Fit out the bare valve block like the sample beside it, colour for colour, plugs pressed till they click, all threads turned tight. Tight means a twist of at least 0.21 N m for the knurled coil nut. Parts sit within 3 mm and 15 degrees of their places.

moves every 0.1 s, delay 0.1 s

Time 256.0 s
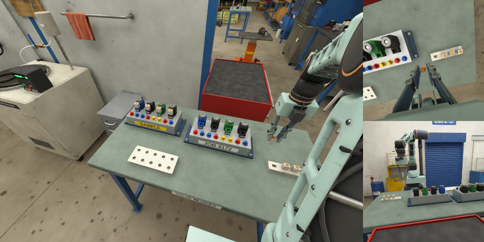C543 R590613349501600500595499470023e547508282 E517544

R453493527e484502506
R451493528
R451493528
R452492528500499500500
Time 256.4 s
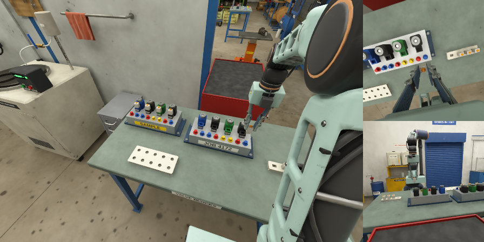C543 R570609362501600500595499470023e541509285 E517544

R452492528
R452493527
R453493527
R453493527
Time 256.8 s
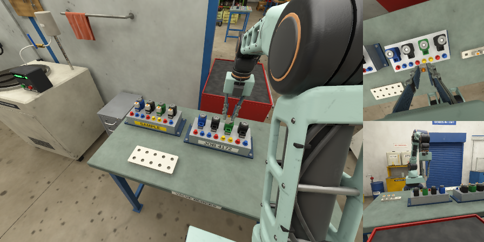C543 R549606374501600499596499471023e535511291 E517544

R455494526
R460498523
R466503519501499500500
R477516513
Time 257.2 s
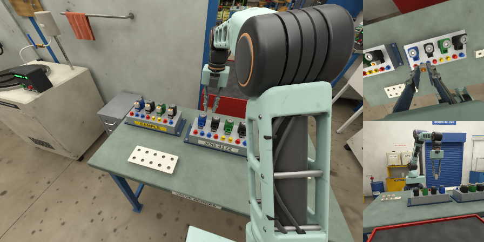C543 R531604385501600499596499471023e529517299 E517544

R485527509
R492533505
R498531501
R501524499
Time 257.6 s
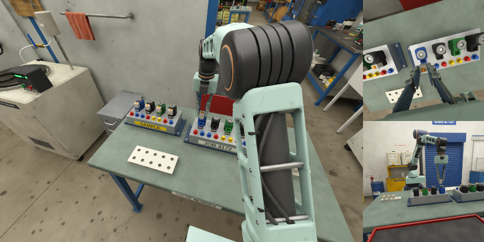C543 R525616388501600500596499472023e526521304 E517544

R501514500
R501507500
hold
hold
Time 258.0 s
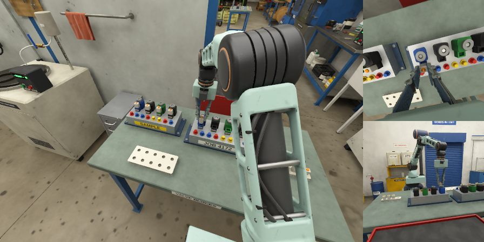C543 R525621388501600500596499472023e525522305 E517544

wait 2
R500504501500501500500
R500509502500502500500
R500513502
R501514501
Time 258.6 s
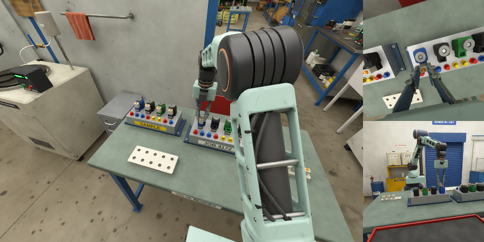C543 R525623388501600500596499470023e525523306 E517544

R500514500
R500515500
R500512500
R500508500
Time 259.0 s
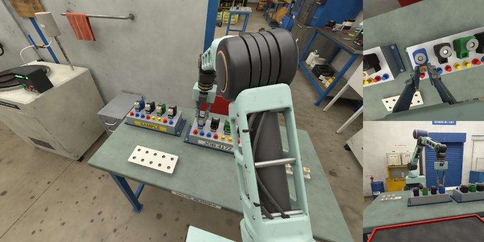C543 R525625389500600501595500470023e525524308 E517544

R500501500
R500498500
hold
hold
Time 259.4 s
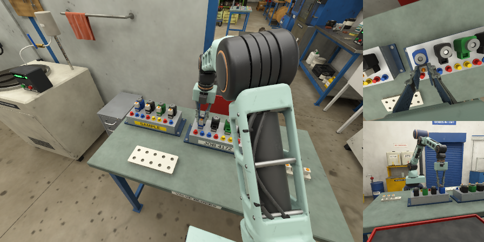C543 R525626389500600500595500470023e525524307 E517544

R500497500500500500510
R500497500500500500509
hold
hold
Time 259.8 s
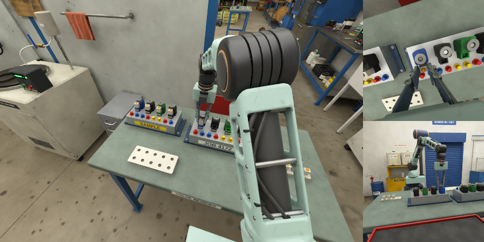C543 R525625389500600500595500470031e525524307 E517544

R500497500
R500491500
R500481500
R501472499
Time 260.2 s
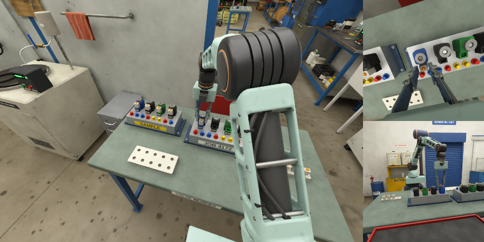C543 R525624389500600500595500470032e525523307 E517544

R507472496500500500495
R516478491e504491489
R526488486
R533497482
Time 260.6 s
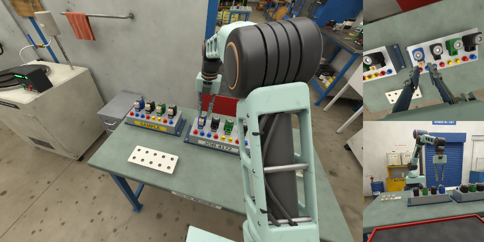C543 R529612387500600500595500470027e527520302 E517544

R540503478
R544505476499500500500
R547505475
R548505474
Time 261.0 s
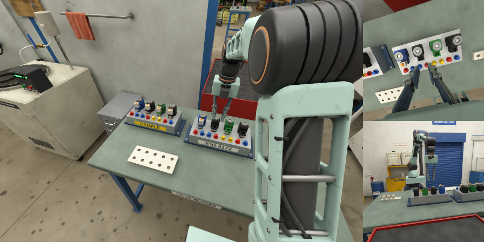C543 R545612377500600500595500470027e533514296 E517544

R547505474
R547505473
R547505474
R549505474
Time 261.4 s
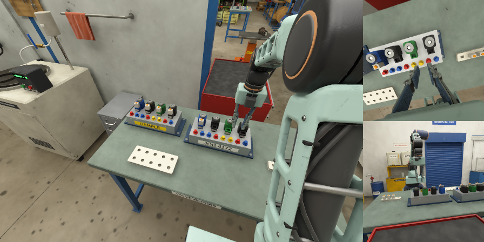C543 R565615366500600500595500470027e540511290 E517544

R548505474
R547505474
R547504473500500500500
R547504474
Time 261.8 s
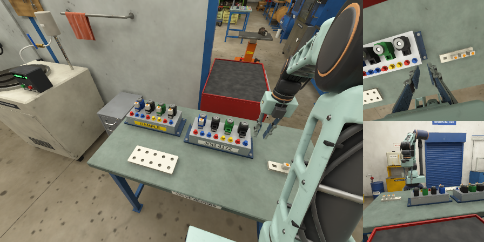C543 R586617354500600500595500470027e546510286 E517544

R547507474
R546511475e514505507
R540519478e515507511
R532528483
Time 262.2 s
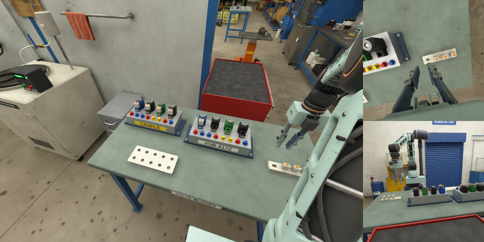C543 R607620343500600500595501470027e553511286 E517544

R522534488
R512533494
R505527497
R501518499
